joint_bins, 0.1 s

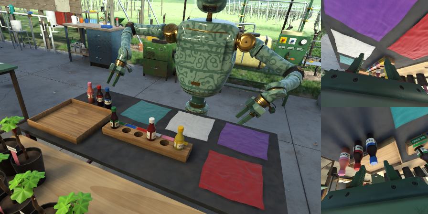R joints 49 93 -70 121 58 -56 84, 417 -484 179, 54 -18 -82, 32 95 0, 52. L joints 18 67 -23 107 117 -80 -33, 413 315 160, 16 -55 -82, 96 28 0, 59. Torso joints 391. Base. Camera 1360 300 666, -80 -36 -48, -44 90 5

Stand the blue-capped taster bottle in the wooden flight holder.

128 128 128 128 128 128 128 121 128 128 128 128 128 128 128 137 128 128 128 128
